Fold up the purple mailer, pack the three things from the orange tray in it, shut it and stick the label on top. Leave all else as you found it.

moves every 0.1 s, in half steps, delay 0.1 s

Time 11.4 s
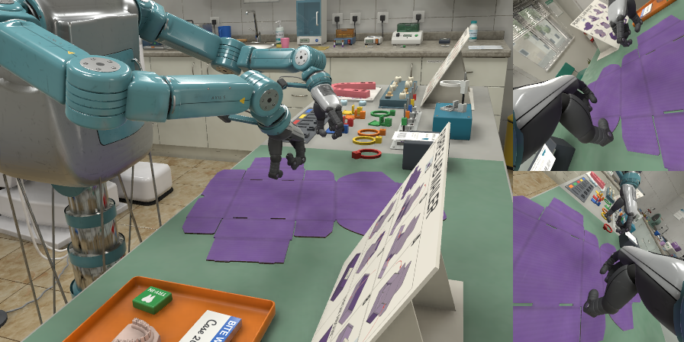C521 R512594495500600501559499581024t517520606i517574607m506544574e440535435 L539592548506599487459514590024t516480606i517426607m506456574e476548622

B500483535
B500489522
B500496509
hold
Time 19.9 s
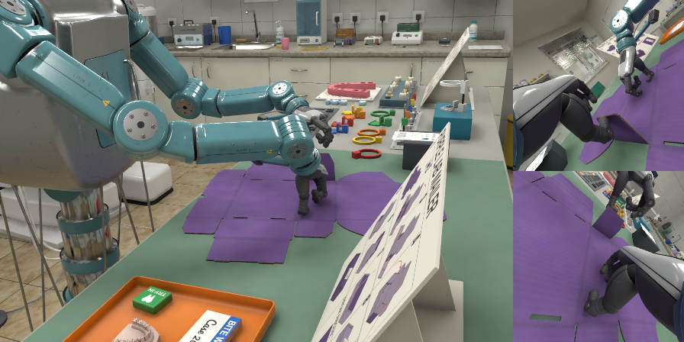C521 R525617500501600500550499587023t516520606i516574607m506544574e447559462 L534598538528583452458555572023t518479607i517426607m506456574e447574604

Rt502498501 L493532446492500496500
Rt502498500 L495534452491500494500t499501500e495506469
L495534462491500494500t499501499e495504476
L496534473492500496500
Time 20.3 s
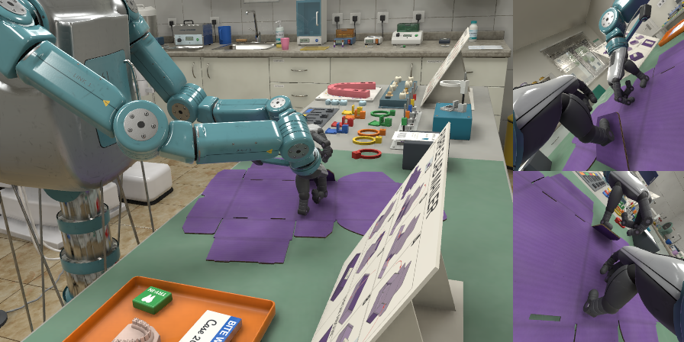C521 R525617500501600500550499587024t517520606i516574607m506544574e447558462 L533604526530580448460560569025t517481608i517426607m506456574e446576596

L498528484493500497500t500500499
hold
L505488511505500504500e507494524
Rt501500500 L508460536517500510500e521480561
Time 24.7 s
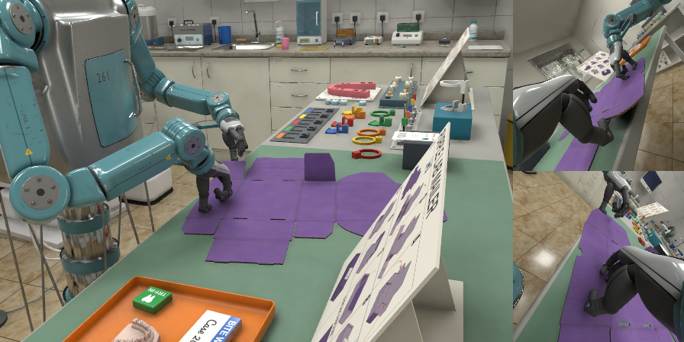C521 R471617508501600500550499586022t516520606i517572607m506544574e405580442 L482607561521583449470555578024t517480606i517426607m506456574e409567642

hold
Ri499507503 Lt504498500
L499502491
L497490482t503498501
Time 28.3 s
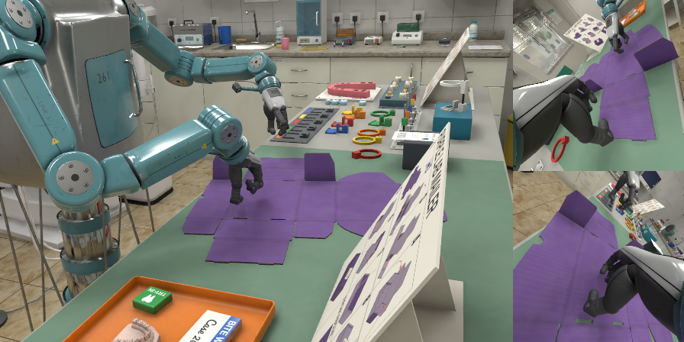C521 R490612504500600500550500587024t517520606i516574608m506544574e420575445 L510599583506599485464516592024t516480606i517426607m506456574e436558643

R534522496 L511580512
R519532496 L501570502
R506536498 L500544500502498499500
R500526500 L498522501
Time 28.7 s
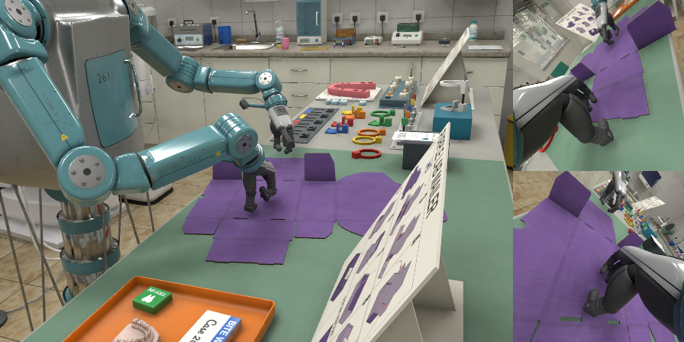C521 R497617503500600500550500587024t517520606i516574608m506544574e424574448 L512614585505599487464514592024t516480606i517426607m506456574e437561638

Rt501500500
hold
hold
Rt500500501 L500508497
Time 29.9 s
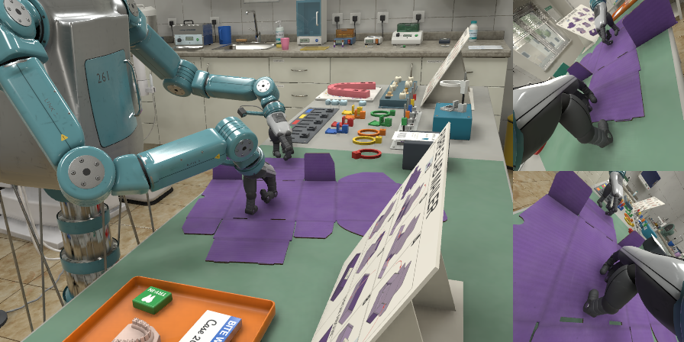C521 R497617504501600500550499587023t517520606i517573607m506544574e424574448 L511617583508598482464520591025t515481607i517426607m506456574e436564637

Ri499503502 L500490497466500487500
Ri499503503 L500488497466498487500t503497499
Ri499504503 L498484494470498489500
L497472485
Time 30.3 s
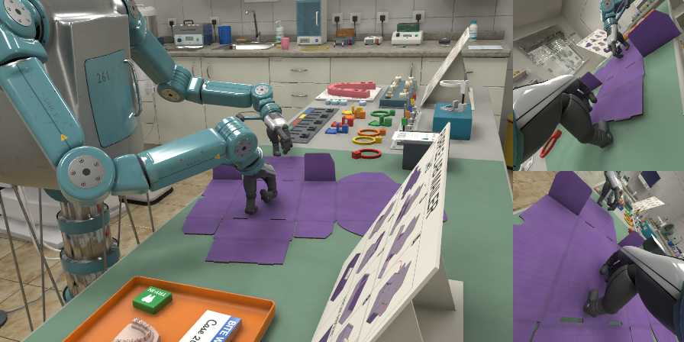C521 R497617504501600500550499587023t516520606i517573607m506544574e424574448 L512613583517590460466544584026t515482607i517426607m506456574e431568635

R496516498 L498460480493502497500t503496498
L500470486t502497499
Rt500500501i499504503 Lt499500500
hold
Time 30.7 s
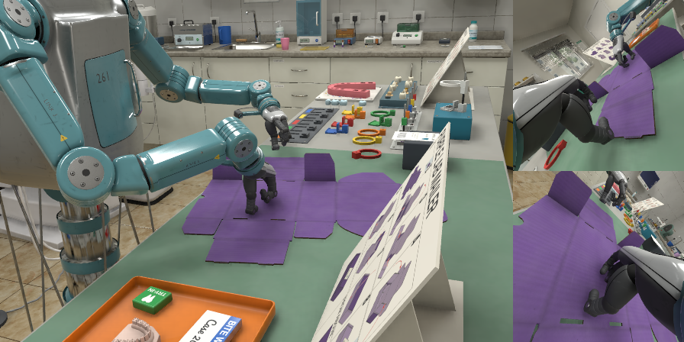C521 R497617504501600501550499587023t516520606i516573607m506544574e424574448 L511607580518588455468548582022t518478606i517426607m506456574e429568636

Lt499502501
Ri499505503 L503502500501500502500
L505506507508498504500
L504510512515498507500
Rt500499501 L503512515520500508500
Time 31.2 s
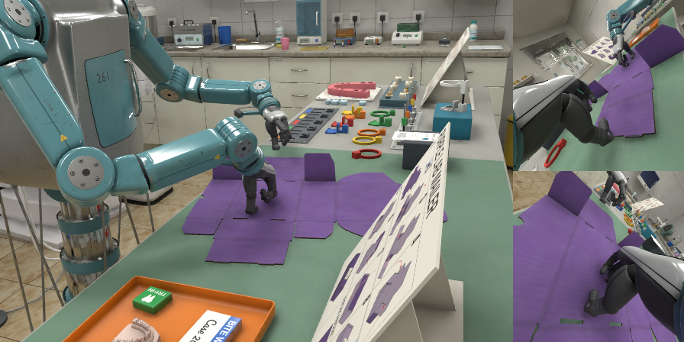C521 R497617504501600501550499587023t516520606i516573607m506544574e424574448 L511608581517589457467546582024t517480607i517426607m506456574e430567636

L506514515520500508500
L505524511525500512500
L503536508531500512500
Rt501499501i499506503 L504532502530500511500
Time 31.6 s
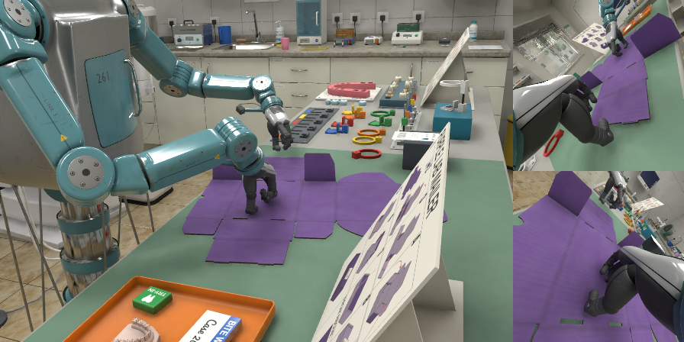C521 R497617504501600501550499587023t516520606i516573607m506544574e424574448 L512611584511595472464530588024t517480607i517426607m506456574e433564638

L504524495523500508500
L500514490513500505500
L499506488
L498502487
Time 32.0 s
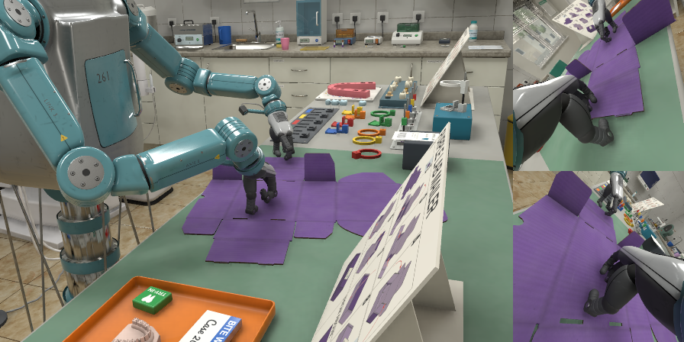C521 R497617504501600501550499587023t516520606i517573607m506544574e424574448 L512617584505599489463512592024t517480607i517426607m506456574e437563637

Rt501498501 L501500487497500500500
L500496493487500495500
L499492496474500491500t500499499
Ri499507503 L499490498467500489500
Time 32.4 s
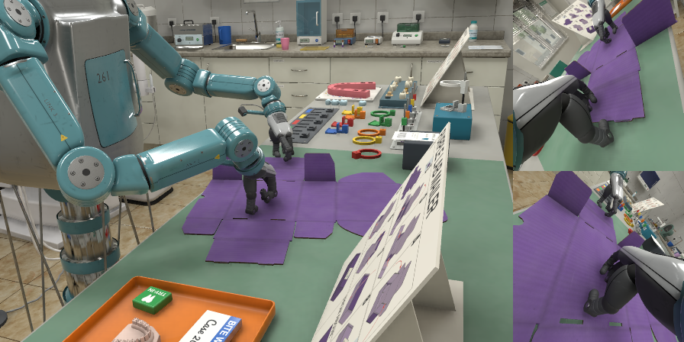C521 R497617504501600501550499587023t516520606i517573607m506544574e424574448 L511617582506599485463516592026t516482607i517426607m506456574e437564637

L499486498466500487500t501498499
L500480497466500487500
L499472496469500488500t502498499
Rt502498501 L499468488480500492500t502497499
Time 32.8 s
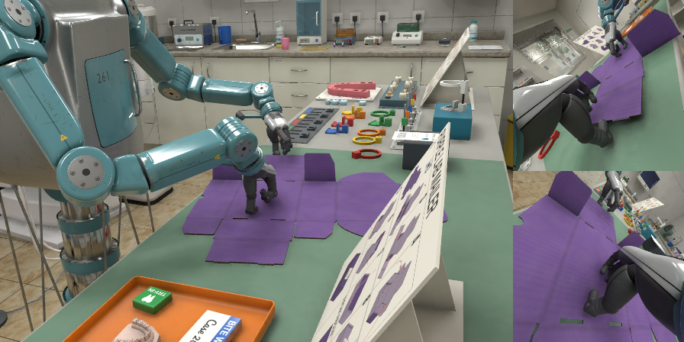C521 R497617504501600501550499587023t516520606i517573607m506544574e424574448 L511613582515592463466540585025t515481607i517426607m506456574e431567636

Ri498507503 L497466482e495494511
L498478484
Rt502498501
L500500493t503497500
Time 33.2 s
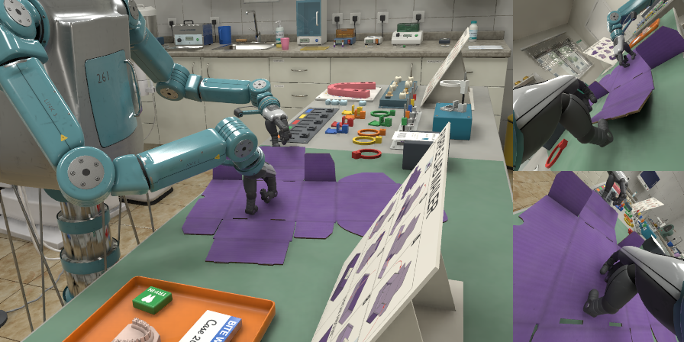C521 R497617504501600501550499587024t517520606i516574607m506544574e424574448 L511606580518588456467548582025t516481606i517426607m506456574e429567637

Rt502498501i498507503
hold
Rt502498501i498508503 L500500490
L498484477503500500500
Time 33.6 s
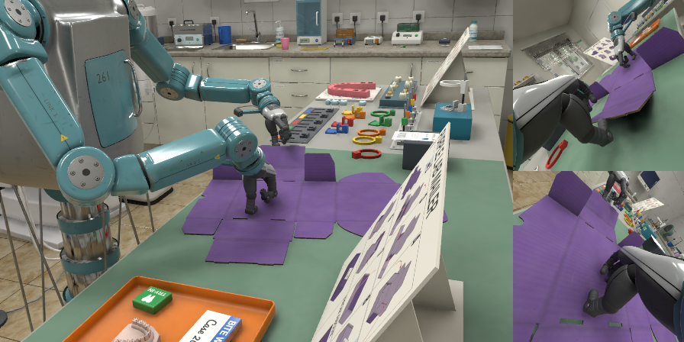C521 R497617504501600501550499587024t517520606i516574607m506544574e424574448 L511606580518588456468548582024t516480606i517426607m506456574e429567637

Rt502498501 L497468461507500503500
L495466447508500504500
L493474446511500505500
L496480449513498505500
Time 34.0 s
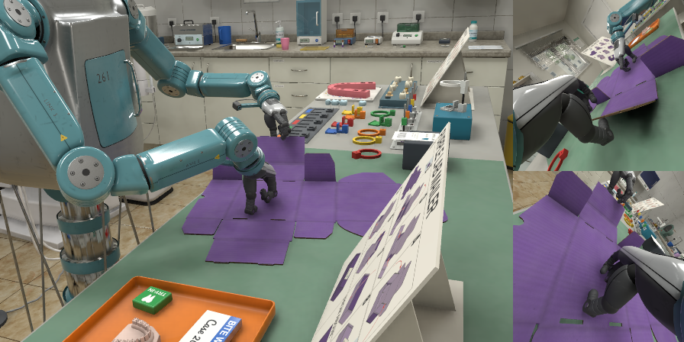C521 R497617503501600501550499587025t517519606i516575607m506544574e424574448 L510601574516590460467544584023t518479606i517426607m506456574e431565639

Rt500499501i499504502 L496486456517500507500
Rt499502500i500498500m500500499 L502480496519500509500t501499500
Rt499504499i500495499m500500497 L508476543520500508500
Rt499506499i501494499 L513488567517500507500t500500501
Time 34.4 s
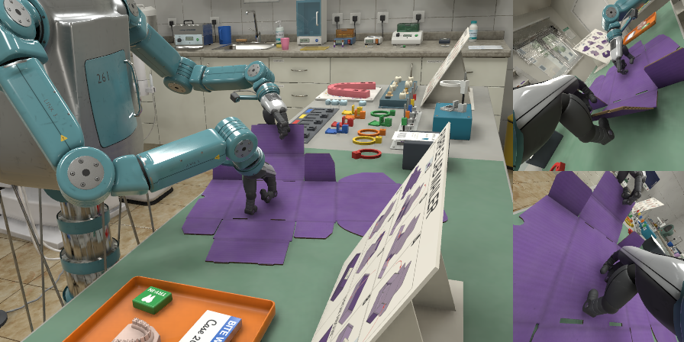C521 R497617503501600501550499587024t517520606i516575607m506544574e424574448 L509597567512595471465531588023t518479606i517426607m506456574e437561639

R496510498m500500497 L514504561515500507500t499500500
R499480498m500500497 L514506502511502505500t499501500
R502450496500502500500t501502501i500501501m500500497 L514502436511506505500t499501500
R515440477502506499500t500496501i499505501m500500504 L514498402512508504500t499501500
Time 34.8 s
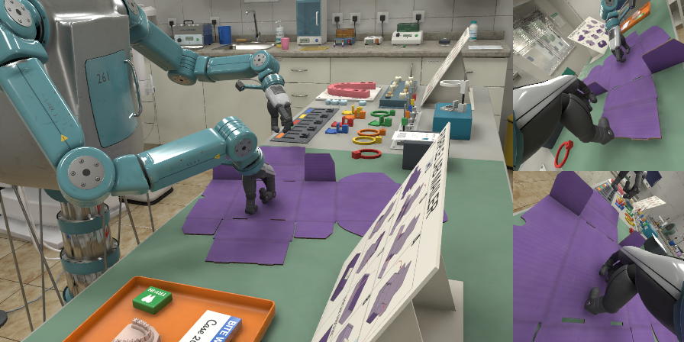C521 R496616503500600500550500587017t516524605i517569606m506544570e424574448 L512596577507598482464520591023t518479607i517426607m506456574e439557641

R529454458503508498500t500495501i499505501 L513496398511508502500t499501500
R540474445505512497500 L513496400511506502500
R545492439507514495500 L513496400510506503500
R547500435507514495500 L513498400510506503500
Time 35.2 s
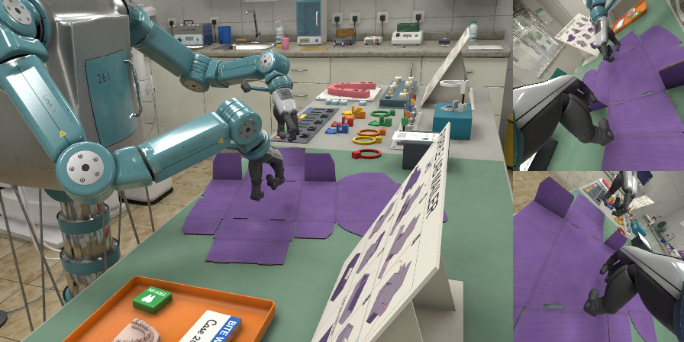C521 R502606496502600502555497583023t516521606i516574607m506544574e427571444 L514596556504599490469511594024t517480607i517426607m506456574e452560627

R549500434505514497500 L513498400510508503500
R547500435505514497500 L516502401511508502500
R545502436505514494500 L519512408510506503500
R547502435505514494500 L528542436506504501500
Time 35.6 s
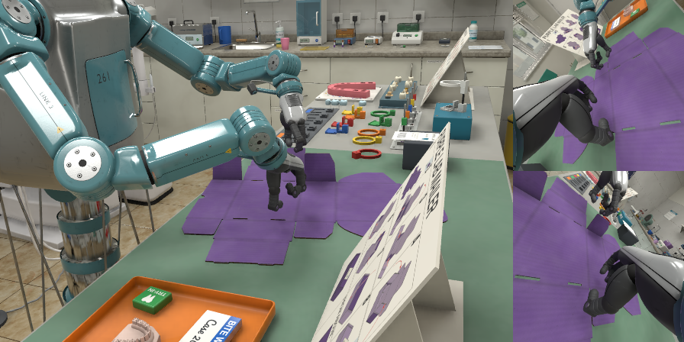C521 R512606482505600506563492577024t517520606i516574607m506544574e429568440 L518595535501600497474503597024t517480607i517426607m506456574e463559608

R545504436504514495500 L539570465
R539520448503512498500 L544584486
R530536459503508498500 L543584494500500500500
R517542478 L526570499
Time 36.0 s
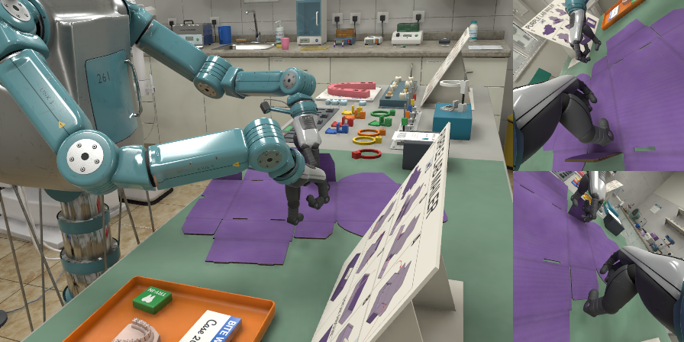C521 R522608469509599509570487570024t517520606i516574607m506544574e432565440 L525608525500600500476500597024t517480607i517426607m506456574e466558593

R505536494500502497500 L508550501
R500520500499502498500 L501528502
hold
Li500500501
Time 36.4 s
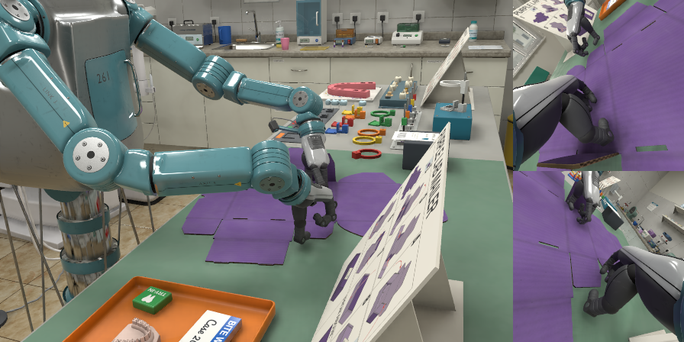C521 R524615466510599510571486569024t517520606i516574607m506544574e433565442 L528618525500600500476500597024t517480606i517426606m506456574e467557586

Li499500502
Lt499500501i499499502
hold
R502502499 L499514506i499498502
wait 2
R503502500 Li499498503
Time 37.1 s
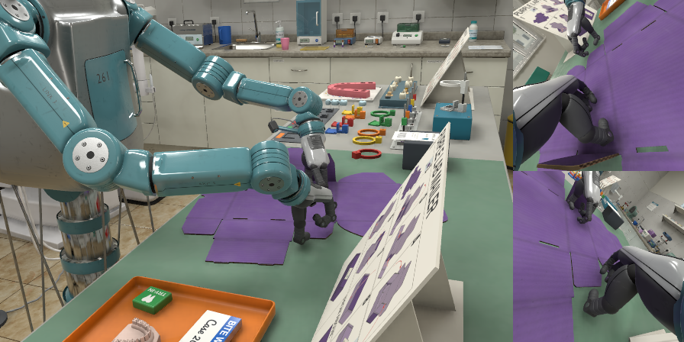C521 R524615466510599509572486568024t517520606i516574607m506544574e433565442 L528617524500600500476500597023t517480606i517427607m506456574e467557586

Li499497503
hold
R503504500
R502512503498500501500
R503514508498500504500 Lt499500501i499496503
R503510510
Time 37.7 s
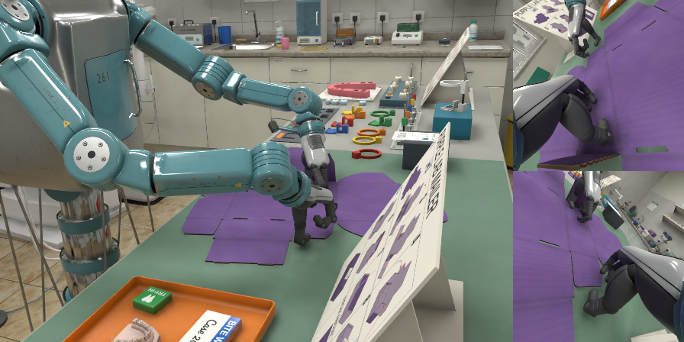C521 R524616466510599509572486568024t517520606i516574607m506544574e434565442 L528617524500600500476500597023t517480606i517427607m506456574e467557586

R504504512500500500500 L501516504
R504500512500500497500 Li499495503
R503498508507500493500
R501496504517500486500
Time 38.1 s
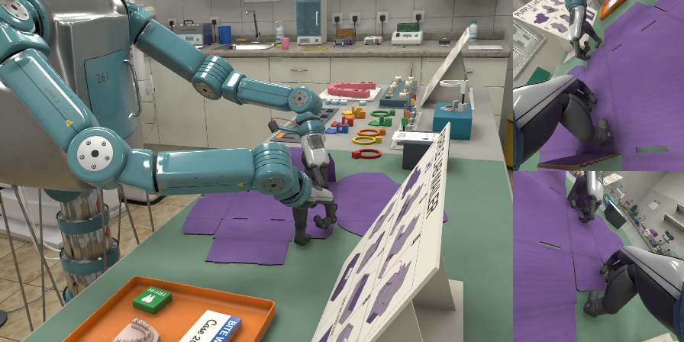C521 R524617469510599508572487569024t516519607i516574607m506544574e434565443 L528617524500600500476500597023t517480606i517427607m506456574e467557586

R500494503524500478500
R500492500526500474500 Li499494503
R500490500525500473500t502501499
R500490500525500473500t503502499 Li498494503
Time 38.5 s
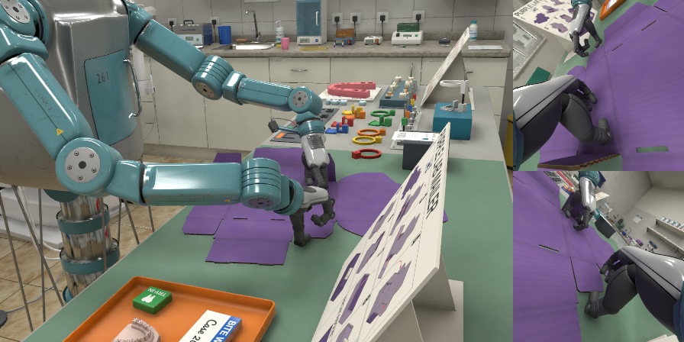C521 R524615469524595523568467565025t515519607i516574607m506544574e429569443 L528617524500600500476500597023t517480606i517427607m506456574e467557586

R501490502521500478500 Li498493503
R501486504516500484500
R501480509512500489500
R503472515508500494500 Lt499501500
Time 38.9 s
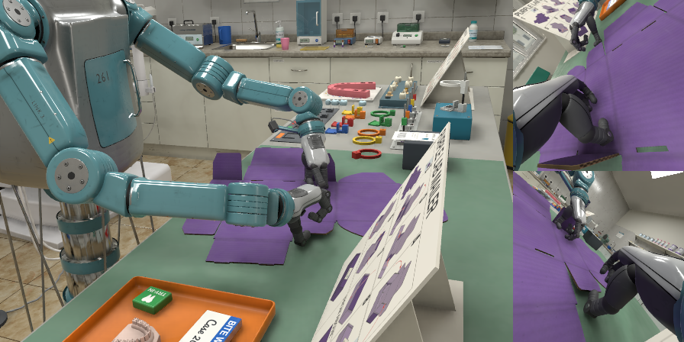C521 R524612469538586535562448559025t516519606i516574607m506544574e425572444 L528617524500600500476500597023t516480606i517427607m506456574e467557586

R503476515505500497500
Li498492503
Rt503502500
hold
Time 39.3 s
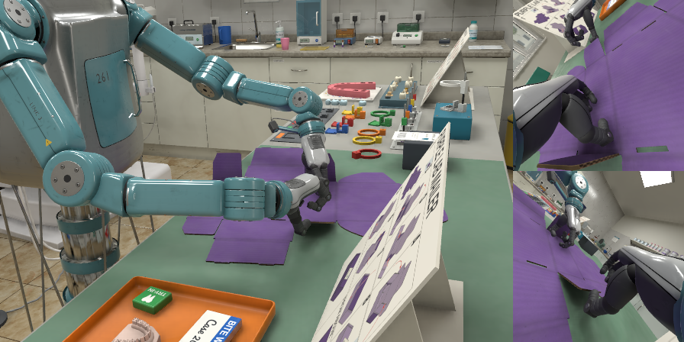C521 R525607470541583538560444558024t516520606i516574607m506544574e423573444 L528617524500600499476501597023t516480606i517427607m506456574e467557586

Li498491504
R505494511
R507480520
R506472530
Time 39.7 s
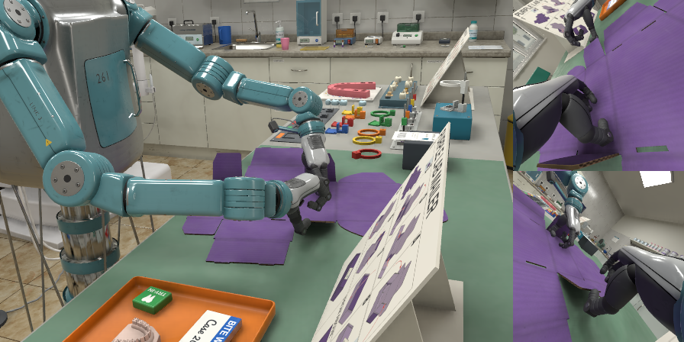C521 R525606470541583538560444558024t517520606i516574607m506544574e423573444 L528617524500600499476501597024t516480606i517427607m506456574e467557586

R507470537t502501501 Lt500501501
R508474543 Li498490504
R509480547
R509492555t501500501 Lt501501501
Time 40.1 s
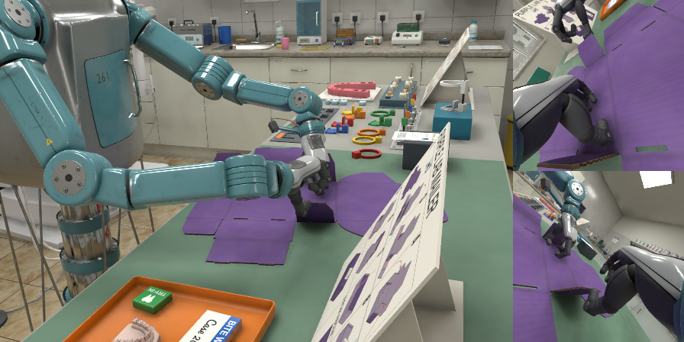C521 R526599477541583538560444558023t518521606i516574607m506544574e424573444 L528617524500600499476501597024t516480606i517427607m506456574e467557586

R511504561
R511518561502500499500t499498502 Li498491504
R510524559505500497500t499498501e505506528 Lt501501501
R508532553505500494500e505504524
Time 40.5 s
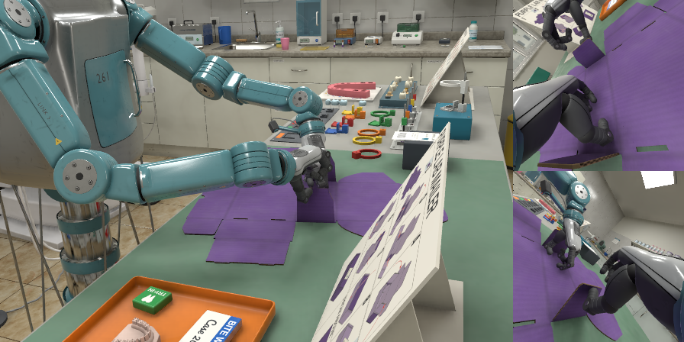C521 R528599489541583539560444557022t518521606i516574607m506544574e425574450 L528617525500600499476501597024t516480606i516426607m506456574e467557586

R509534547507500493500 Lt502501500
R508536539507500493500t499499500
R505534528507500493500t499499500
R503526515
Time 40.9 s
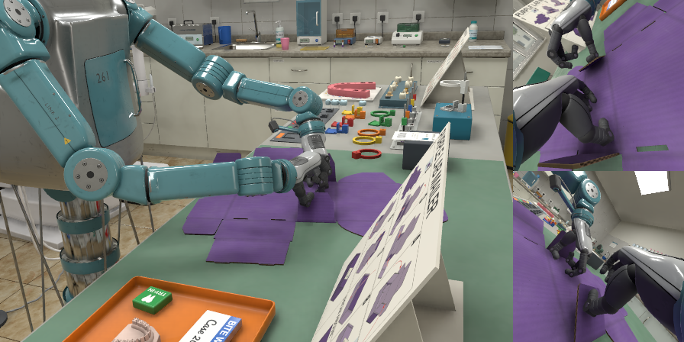C521 R529605500545579543556438555024t517520607i516574607m506544574e426575456 L528617525500600499476501597024t517480606i516426607m506456574e467557586

R502514506 Lt501501501
R501488487496500505500
R499458464488500514500e502482437
R498446445483500517500 Li498492504
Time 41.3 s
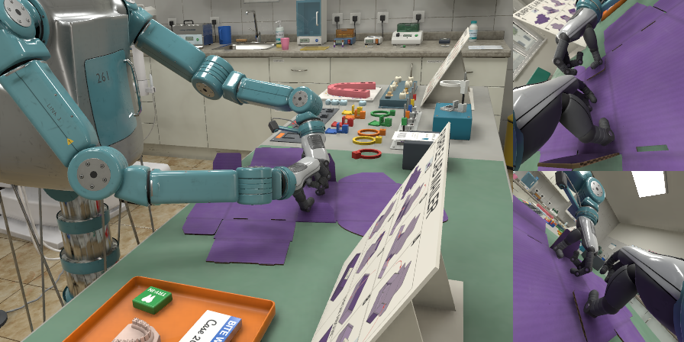C521 R529607501545578543556438554025t516519607i516574607m506544574e426576458 L528617525500600499476501597025t518480606i516426607m506456574e467557586

R495460437484500519500
R494476440487500516500t500501499
R496480439488500514500
R473484451488498514500 L489502505
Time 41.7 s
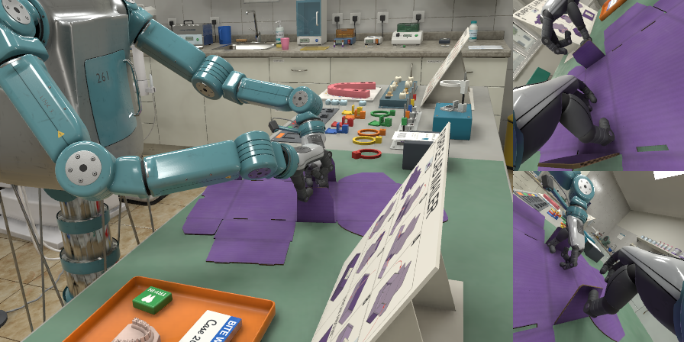C521 R527599488535588533563452561024t516519607i516574607m506544574e428570444 L528617525500600499476501597025t518480607i516426607m506456574e467557586

R435492470488496511500 L471476508
R405500484488492511500 L444466510t499500500i499495503
R393500487488492511500 L420476512t498499499i501504498
R394500489488492511500 L407494514500500500500i501507496
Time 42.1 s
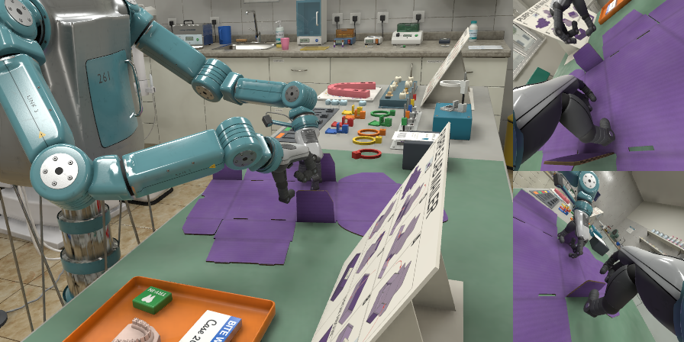C521 R515597480526593525565463566024t516520606i516574607m506544574e420569433 L523613526500600500476500597029t518481607i515418612m506456574e464560594

R396502488489492513500 L406500515i501507497
R396502488489492513500 L406500513e458524559
R394502489489492513500 L406500513
R399508488489492513500 L404500514
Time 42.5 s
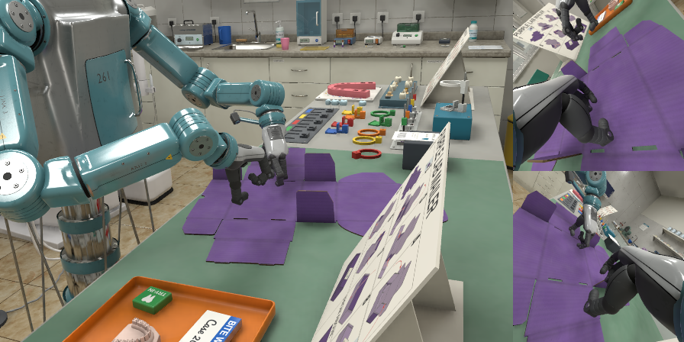C521 R492597477518597518564475573024t516520606i516574607m506544574e405568423 L503612528501600500476500597024t517480606i516426608m506456574e455567608

R401518489489492513500 L404500514
R425544492491492509500 L410506512
R462578495 L419518511
R489586498 L443530509
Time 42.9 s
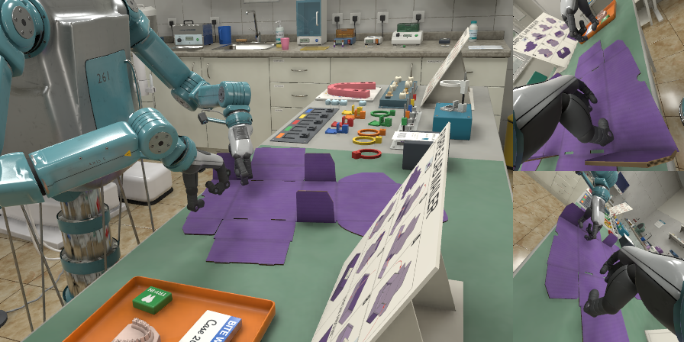C521 R472601475510599511562485577024t516520606i516574607m506544574e391563416 L482612531501600500476500597024t517480606i516426608m506456574e445571618

R497562500 L473538504
R502534499 L494532502
hold
Lt501500500
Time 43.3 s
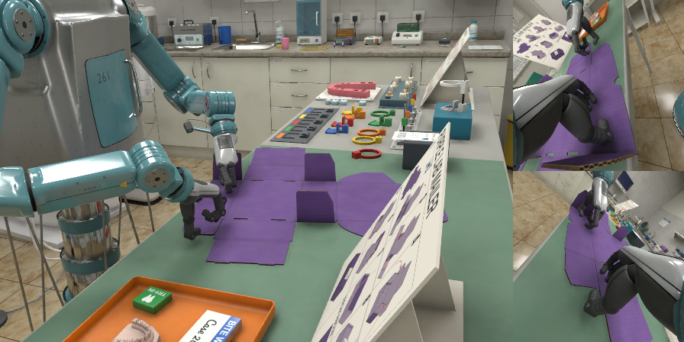C521 R470615474509599511561486578024t516520606i516574607m506544574e389566418 L475617532501600499476501597023t517480606i517427607m506456574e439573620

L500514503i500498501
R500500500
Lt500500501
R500502500
R502508503498500501500 L498514501i499498502
R503514508497500502500
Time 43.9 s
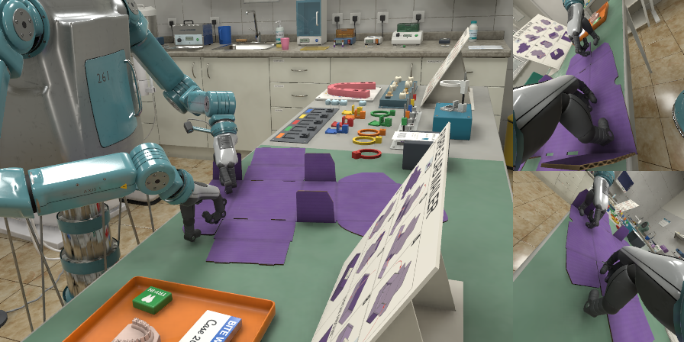C521 R470615474509599511561486578024t516520606i516574607m506544574e389566419 L475618532501600500476500597023t517480606i517427606m506456574e439573620

R504510509
R504504512 Li499497503
R502502513
R503500510505500497500 Lt499501502
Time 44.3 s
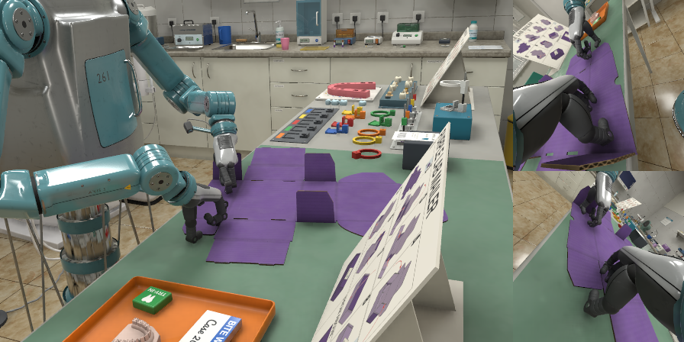C521 R471617476508599509561488578024t516520606i516574607m506544574e390568420 L475617532501600500476500597023t517480606i517427606m506456574e439573620

R500496507515500490500t501500501
R500494503523500484500e469498498 Li499496503
R498492501528500480500
R498492501531500478500
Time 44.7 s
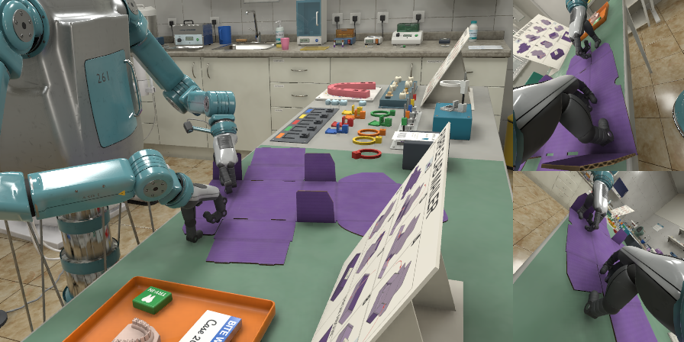C521 R471616477515597518560477577025t515519607i516574607m506544574e387568420 L475617532501600500476501597023t517480606i517427607m506456574e439573620

R499490498529500479500t503502499 L500516503i499495503
R499490498527502479500
R500488503522502482500t503503498
R500484507516502488500
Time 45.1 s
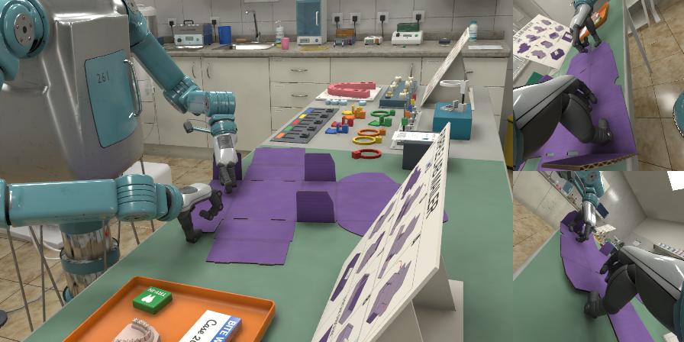C521 R471613477529588536554453570025t516518607i516574607m506544574e380568421 L475617532501600499476501597023t517480606i517427607m506456574e439573620

R503476510510500493500t503503499 Li499494503
R503472515507500495500
R502480513
Rt503503500
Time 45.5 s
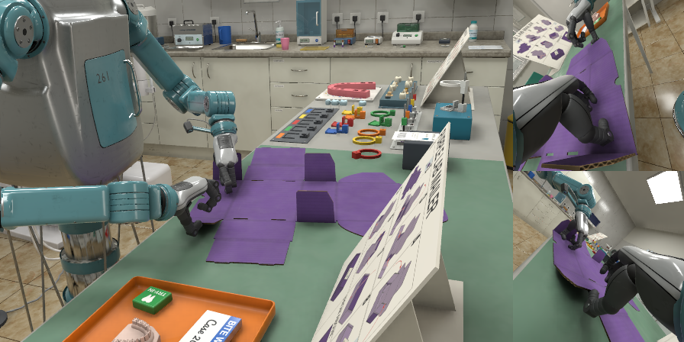C521 R471608478535583543551445566024t517519606i516574607m506544574e377568422 L475617532501600499476501597023t517480606i517427607m506456574e439573620

hold
Li498493503
R501502509
R502488516
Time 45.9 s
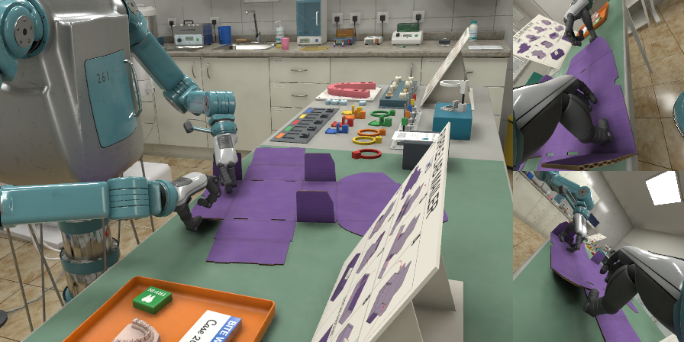C521 R471607478535583543551445566024t517520606i516574607m506544574e377568422 L475617532501600499476501597023t517480606i517427607m506456574e439573620

R503476525
R505470535t502502501 Li498493504
R507470541t502501501
R506476547 Li498492504
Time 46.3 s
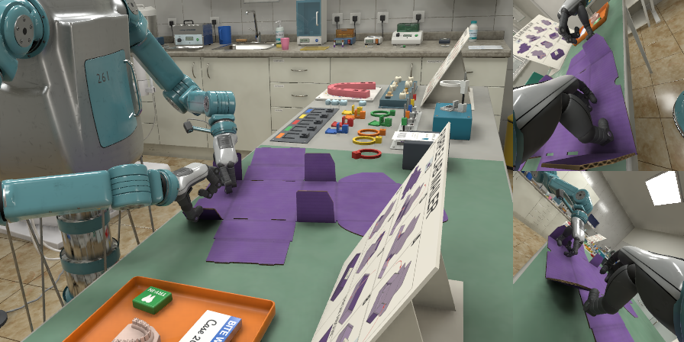C521 R471602482535583543551445566023t517521605i516574607m506544574e378567420 L475617532501600499476501597023t516480606i517427607m506456574e439573620

R509484550t501499502
R509496557
R510508562t500497502
R510522559505500497500t499497502 Lt499502501
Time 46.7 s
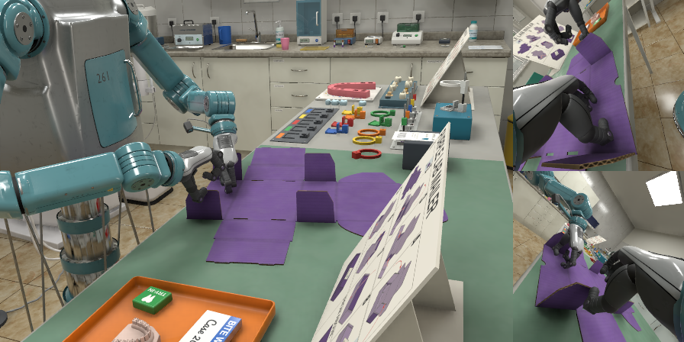C521 R473598493535583543551445566021t518523606i516574607m506544574e383569422 L475617532501600499476501597023t516479607i516427607m506456574e439573620

R509528555507500495500
R509532550508500494500
R507532544508500494500t499499500 Lt500502500
R506532533508500494500
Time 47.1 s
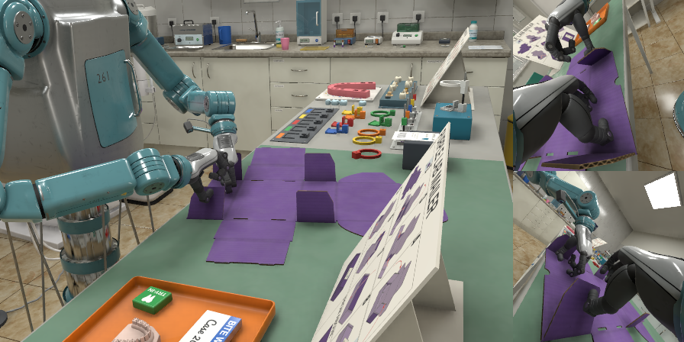C521 R475603505537580547549441564024t517520608i516574607m506544574e385576431 L475617532501600499476501597023t516480607i516427607m506456574e439573620

R503530522507502495500t500499499 Li498491504
R503520510505502497500t500500499
R500504500500500500500 Lt501502501
R498476477490498507500t501500499
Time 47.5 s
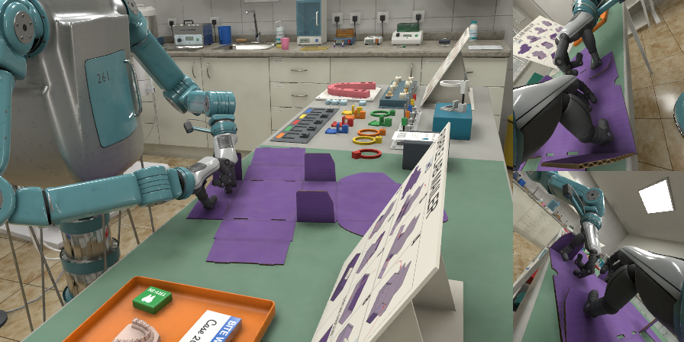C521 R475608510540577550548436560025t516519607i516574607m506544574e385579435 L475617532501600499476502597024t516480606i516427607m506456574e439573620

R498448455483498514500t501500500
R496450442480500517500
R494468440483502514500
R494478440484502512500t499500500 Lt501501501
